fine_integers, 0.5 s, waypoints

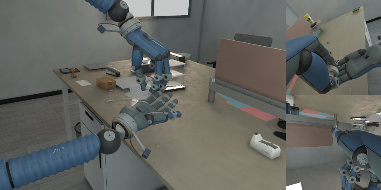R 884 322 314, 54 41 74, 0 87 -49, 45, tips 92 165 119, 46 229 155, 8 245 162, -30 231 156. L 790 363 291, 5 2 -100, -97 25 -5, 19, tips 27 -47 197, 41 -90 199, 11 -95 200, -19 -69 90. Camera 968 -557 625, -21 91 -37, 97 23 2
88392,32209,31368,-4917,5566,-1492,4536,9218,16539,11851,4646,22855,15456,774,24473,16235,-3006,23073,15556,78996,36274,29110,-18917,24401,-288,1947,2692,-4695,19732,4115,-8998,19926,1087,-9466,19977,-1913,-6913,9000

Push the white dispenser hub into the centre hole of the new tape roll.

87262,32706,32503,-5246,4313,-1917,4508,9194,16515,11885,4639,22856,15454,773,24512,16243,-3072,23130,15506,81942,44831,32731,-19398,24412,123,426,2683,-5717,19575,4073,-8444,19833,1088,-8817,19780,-1914,-6870,9034
